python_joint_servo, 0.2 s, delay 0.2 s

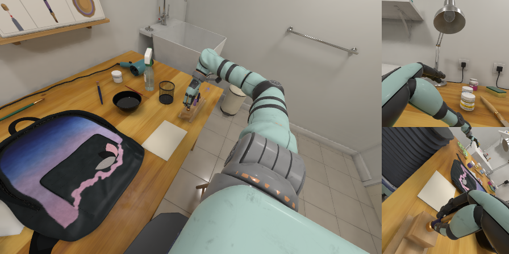R joints 11 86 -2 76 160 -113 -64, 388 -524 95, 0 0 -100, 1 100 0, 6, tips 13 31 104, 20 49 105, 5 49 104. L joints -48 52 25 125 46 16 58, 341 448 119, 74 -52 -43, -67 -62 -41, 81, tips 13 10 103, 18 -89 104, 3 -89 105. Torso joints 169. Base. Head -55 43. Camera 152 -69 530, 26 -60 -76, -80 -57 18
right.servo_j([0.198, 1.496, -0.032, 1.319, 2.788, -1.974, -1.116])
right.gripper.move(0.006)
right.move_thumb(0.013, 0.031, 0.104)
right.move_index(0.020, 0.049, 0.105)
right.move_middle(0.005, 0.049, 0.104)
left.servo_j([-0.838, 0.908, 0.437, 2.179, 0.809, 0.278, 1.011])
left.gripper.move(0.081)
left.move_thumb(0.013, 0.010, 0.103)
left.move_index(0.018, -0.089, 0.104)
left.move_middle(0.003, -0.089, 0.105)
torso.move(0.169)
base.move(0.000, 0.000, 0.000)
head.move(-0.960, 0.749)

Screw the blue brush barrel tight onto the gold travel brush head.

right.servo_j([0.123, 1.496, 0.025, 1.345, 2.752, -1.872, -1.092])
right.gripper.move(0.000)
right.move_thumb(0.015, 0.046, 0.097)
right.move_index(0.018, 0.041, 0.102)
right.move_middle(0.005, 0.042, 0.101)
head.move(-0.959, 0.748)
